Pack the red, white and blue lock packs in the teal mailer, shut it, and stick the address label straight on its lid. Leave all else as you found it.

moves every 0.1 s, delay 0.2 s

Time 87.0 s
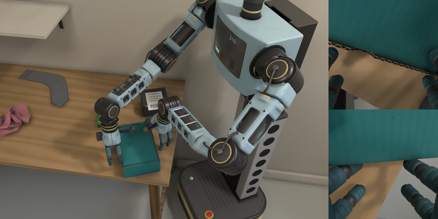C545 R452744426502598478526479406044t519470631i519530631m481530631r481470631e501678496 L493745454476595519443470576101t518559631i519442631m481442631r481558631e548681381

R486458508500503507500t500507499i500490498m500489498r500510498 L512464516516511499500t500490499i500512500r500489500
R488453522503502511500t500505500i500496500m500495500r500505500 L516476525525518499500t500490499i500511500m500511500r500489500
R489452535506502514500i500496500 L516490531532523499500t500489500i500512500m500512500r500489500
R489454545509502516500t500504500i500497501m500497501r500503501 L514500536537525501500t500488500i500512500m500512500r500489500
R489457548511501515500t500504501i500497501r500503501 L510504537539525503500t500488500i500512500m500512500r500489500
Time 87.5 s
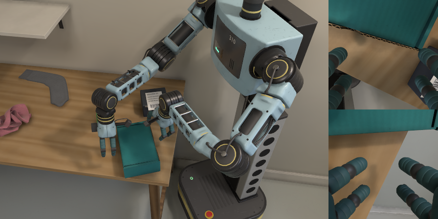C545 R446730429491597479524482405030t519477631i519523630m481522630r481477630e498681503 L497734460481590538452458577073t518544631i519455631m481455631r481546631e551679375

R490463543510501512500t500503500i500496500m500497500 L503507534540525506500t500488500i500512500m500512500r500489500
R492470534509501509500t500505499i500492498m500491498r500508498 L497509529540523510500t500488500i500512500m500512500r500488500
R495481522t500501500i500498500m500499500r500501500 L492511521537520512500t500488500i500512500m500512500r500488500
Rt500499500 L491511514532517512500t500490500i500513500m500512500r500487500
Ri500502501 L493508508523511510500t500495500i500506500m500506500r500492500
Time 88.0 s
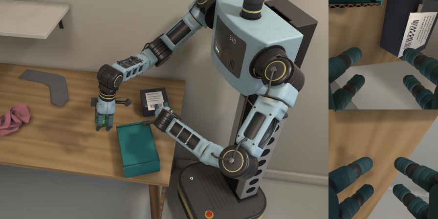C545 R442715445473596491524497403019t519482631i519518630m481517630r481482631e495683514 L500736474500558581480420557038t519526631i519472631m481472631r481530632e557689381

Lt500497500i500506500m500505500r500494500
Lt500497499i500504499m500504499r500496499
R501499501 Lt500492497i500512496m500512496r500489496
Lt500499500i500501500m500501500r500498500
hold
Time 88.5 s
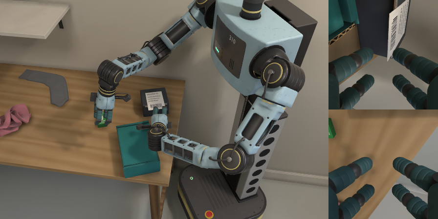C545 R441714447472596493524500403022t519481631i519519631m481519631r481481631e495683514 L498738477507536593494407537018t519517631i519482631m481483631r481518631e557694388

hold
L500500508
L499500515t500501500
L499501520
L499501521
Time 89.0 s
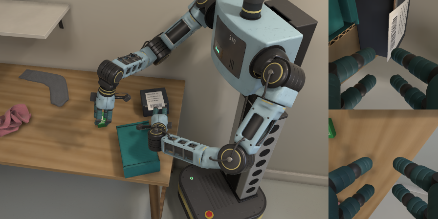C545 R441714447472596493524500403022t519481631i519519631m481519631r481481631e495683514 L498738477506536593494407537017t518516631i519483631m481483631r481517631e557694388

L499501519
L499500518
L500500512
hold
L501500503
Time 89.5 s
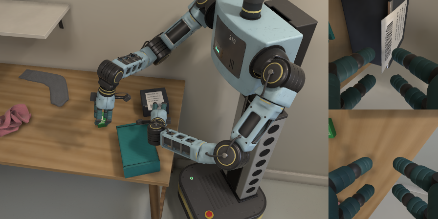C545 R441714447472596493524500403022t519481631i519519631m481519631r481481631e495683514 L497738486507536593494407537018t518517631i519483631m481483631r481517631e554695394

Lt500496500i500505500m500505500r500494500
hold
Lt500495500i500505500m500505500
Lt500495500i500505500m500505500r500494500
Lt500495500i500505500m500505500r500494500
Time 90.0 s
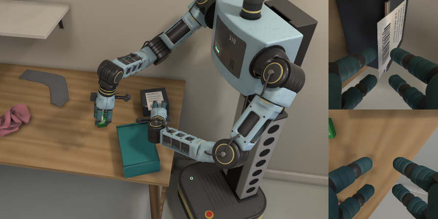C545 R441714447472596493524500403022t519481631i519519631m481519631r481481631e495683514 L497738487506536593494407537011t518514631i519487631m481487631r481512631e554695394

Lt500495500i500505500m500505500r500494500
Lt500495500i500505500m500505500r500495500
Lt500497500i500503500m500503500r500499500
Lt500497498i500507497m500507497r500493497
Lt500493496i500513493m500511494r500488493
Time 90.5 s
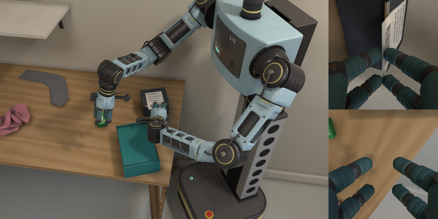C545 R441714447472596493524500403022t519481631i519519631m481519631r481481631e495683514 L497738487506536593494407537000t518507631i519492632m481493631r481506632e554695394

Lt500490495i500517491m500514492r500484491
Li500515492m500513493
Li500515492
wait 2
L501489498500500500500
L502478495502500500500
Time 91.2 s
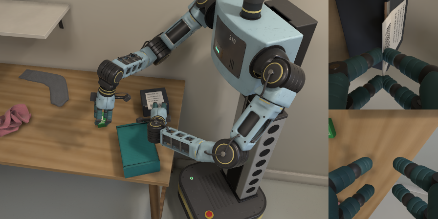C545 R441714447472596493524500403022t519481631i519519631m481519631r481481631e495683514 L497738487507536593494407537000t518506630i519494631m481495630r481503630e554695394

L502467488509500502500
L502462480516500503500
L498467466517500504500
L491476453515499503500
L484487442509498503500
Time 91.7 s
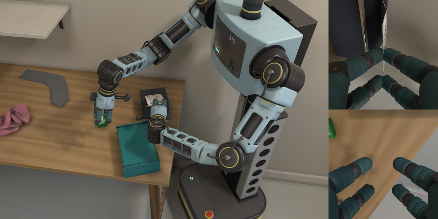C545 R441714447472596493524500403022t519481631i519519631m481519631r481481631e495683514 L497727481506525597496403525000t519506630i519494630m481495630r481503630e558695389

L480494436505497502500
L478498433502497502500
L478500432501497501500
L478500432500497501500
L478500434500497501500
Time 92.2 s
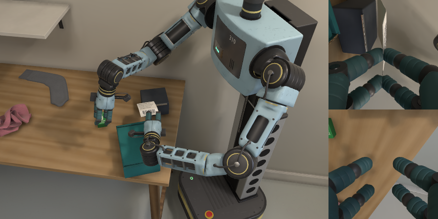C545 R441714447472596493524500403022t519481631i519519631m481519631r481481631e495683514 L489724457502517598498402518000t519506630i519494630m481495630r481503630e559692383

L480500441
L483500451500498501500
L489499468
L495499483
hold
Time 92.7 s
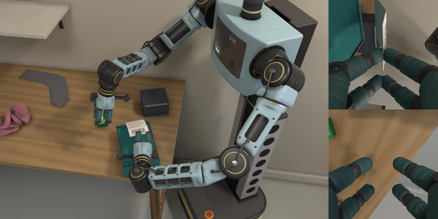C545 R441714447472596493524500403022t519481631i519519631m481519631r481481631e495683515 L481725434499517599499401517000t519506630i519494630m481495630r481503630e554687382

hold
hold
hold
R513507505 L501507500498502500500
R527515510501500501500 L500513500495504499500
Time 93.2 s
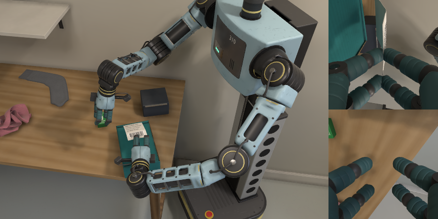C545 R441714447472596493524500403022t519481631i519519631m481519631r481481631e495683515 L481724432498517598499402517000t519506630i519494630m481494630r481502629e553687382

R541524516 L500516500489504498500
R549529519 L500514500484503497500
R553532520501500500500e528530526 L501511500480501496500
R552533518 L501508499480500496500
R541534511 L501505499485499497500
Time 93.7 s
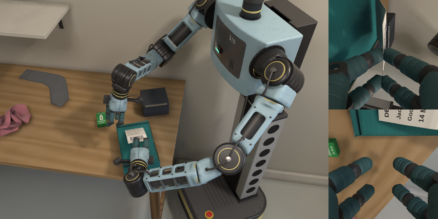C545 R455722452471595494524501403022t519481631i519519631m481519631r481481631e502692523 L480730432503531595497405531000t519506630i519494630m481494631r481502629e550685382

R527533503 L501502499
R513529498
R506524497
R502519498
R502515500
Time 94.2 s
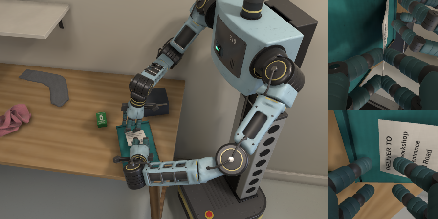C545 R466735454471596495524501403022t519481631i519519631m481519631r481481631e509698527 L480732431503543590494410543000t519506630i519494630m481494631r481502629e551683379

R501510500
hold
hold
R501506502501500500500t500501500i500503502
hold
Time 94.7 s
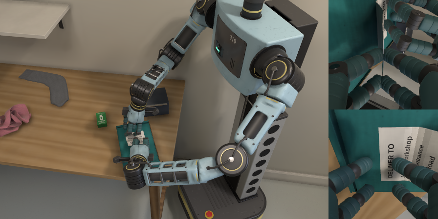C545 R466737453472596494523501403021t519480631i519517630m481519631r481481631e510698527 L481732431503543590494410544000t519506630i519494630m481494631r481502629e551683379

hold
Ri500504503 Lt500496498i500508497m500508497r500493497
Ri500505503 Lt500499500i500499500m500501500r500499500
Rt500500501i500507503 Lt500502500i500498500m500499500r500502500
Lt500504500i500496500m500498499r500503499
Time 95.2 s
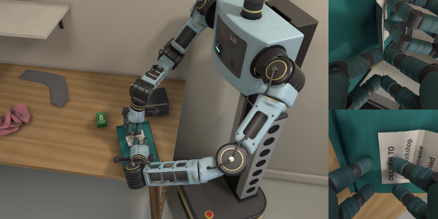C545 R466738453472596494524501403018t518481631i519515630m481519631r481481631e510698527 L481732432503543590494410544000t519506630i519494631m481492632r481503630e551683379

Ri500509504 Lt500508500i500492500m500495499r500508500
Li500491500m500495499r500509500
Ri500510504 Li500491500r500508501
Lr500505501
Ri500511504 Li500496500r500503501
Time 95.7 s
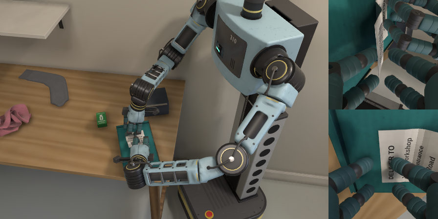C545 R467737454472596494524501403018t518481631i519515630m481519631r481481631e509698527 L481732432503543590494410543013t519514631i519485631m481486631r481512630e551683379

Ri500512504
Ri500513504 L500500499
Ri500514504 L501501496i500501500
L502501494
Ri500515504 L502501493i500502500
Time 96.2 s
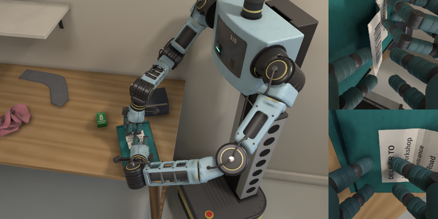C545 R467737454472596494524501403018t518481631i519516630m481519631r481481631e510698527 L481732431503543590494410543017t519515631i519481631m481485631r481515631e551683379

Ri500516504 L502501493i500503500
L502500493i500504500
Rt501498500i500516504 L502500493i500505499
Ri500516504 L502500493i500506499
Ri500516504 L502500493
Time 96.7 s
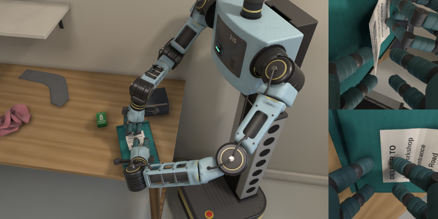C545 R466737454472596494524501403019t519482631i519517631m481519631r481481631e510698527 L481732430504543590495410543017t519515631i519482632m481485631r481515631e551683379

L501500493i500505498
Ri500515504 L501500494i500505498
Rt499500500 L501499494i500504498
Rt499501500 L501500496i500499500
hold
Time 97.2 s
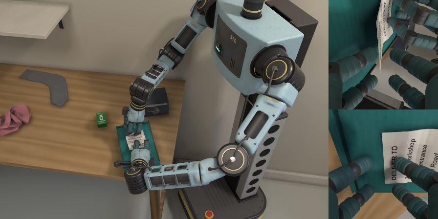C545 R467737454472596494524500403022t519480631i519519631m481519631r481481631e510698527 L482732427503543590494410543011t519515631i519487631m481485631r481515631e552683378

Ri500516504
hold
hold
hold
hold
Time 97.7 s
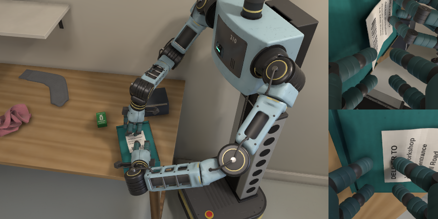C545 R467737454472596494524500403022t518481631i519519631m481519631r481481631e510698527 L482732427503543590494410544013t519515631i519485631m481485631r481515631e552682378

hold
L499500500
hold
hold
hold
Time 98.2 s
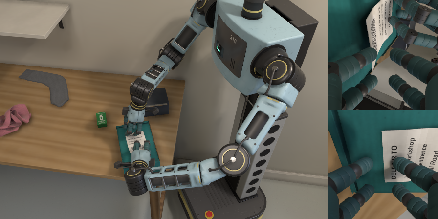C545 R467737454472596494524500403022t518481631i519519631m481519631r481481631e510698527 L482732427503543590494410543013t519515631i519485631m481485631r481515631e552682378

R501498497 L503498489t500507500i500493500m500493500r500507500
R503489491 L507495476t500519500i500482500m500482500r500518500
R507487475i500516503 L510488461
R510487461500500501500i500507501 L513482453
R513492454499500501500i500492498 L514480454t500504500i500494500m500494500r500506500
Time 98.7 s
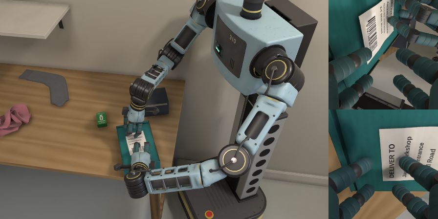C545 R467736451472596494524501403034t518481631i519531634m481519631r481481631e509698524 L483731421503543590494410544040t519529631i519473631m481473631r481527631e553681376

R513497455i500487497 L513482461
R509505468i500488497 L508487475
R505511482499500500500
R502515494i500496499 L502497497
R501515500
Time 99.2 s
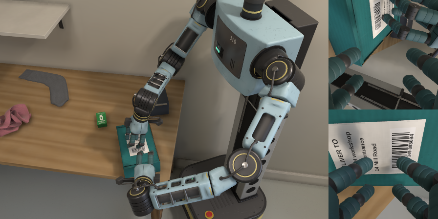C545 R471735435472596494523501403024t518481631i519521632m481519631r481481631e510695511 L486725406503543590495410543050t519533631i519467631m481467631r481533631e557678371

R501511501499500500500
hold
hold
Rt501500500
hold
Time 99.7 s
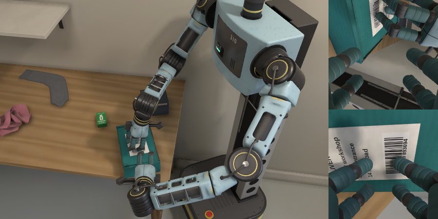C545 R471737435472596493523500403022t518481631i519519631m481519631r481481631e510695511 L487725406503543590495410543050t519533631i519467631m481467631r481533631e556677371

Ri500501501
R499501504t501487500i500515501m500513500r500487500
R497489507t501483500i500520501m500514500r500486500
R489477515t501481500i500522501
R478467527t500491500i500515500
R469464539t500501500i500502500
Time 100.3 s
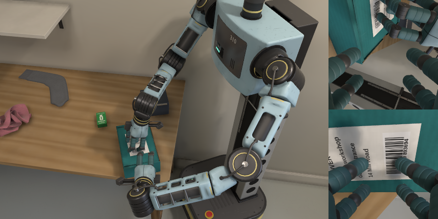C545 R470736436472596494523500403046t519468631i519530631m481529631r481471631e509695512 L487725406504543590494410543050t519533631i519467631m481467631r481533631e556677371

R463465547i500496500
R463469546
R467474541i500496500
R475481530
R486488518
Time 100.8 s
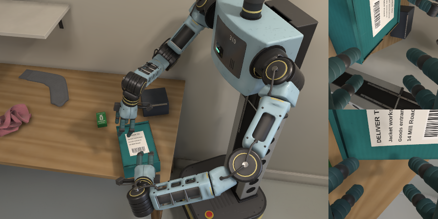C545 R458723451472596493524500403052t519466631i519535631m481533631r481467631e503693523 L487725406503543590494410543050t519533631i519467631m481467631r481533631e557677370

hold
hold
hold
hold
hold
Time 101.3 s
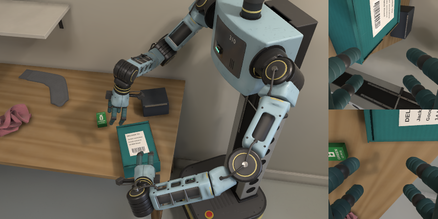C545 R453719456472596493523500403051t519466631i519533631m481533631r481467631e501692525 L487725406503543590494410543050t519533631i519467631m481467631r481533631e557677370

hold
R501500502
hold
hold
hold
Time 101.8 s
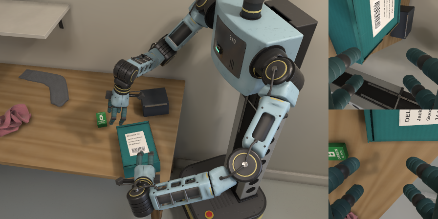C545 R453719456472596493523500403051t519466631i519533631m481533631r481467631e501692525 L487725406503543590494410543050t519533631i519467631m481467631r481533631e557677370

hold
hold
hold
hold
hold
